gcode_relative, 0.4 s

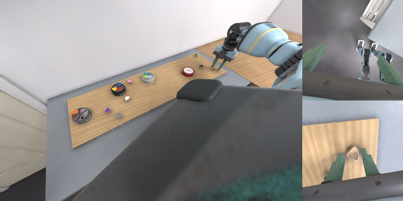R 269 -766 838, 0 0 -100, -99 14 0, 35. L 360 318 998, -1 0 -100, 0 -100 0, 110. Base. Head -46 54. Camera 181 -52 1251, 41 -42 -81, -72 -70 0

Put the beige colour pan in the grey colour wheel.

T1 G91 G1 X0.0 Y0.0 Z0.0 A0.0 B0.0 C0.0 S20.0
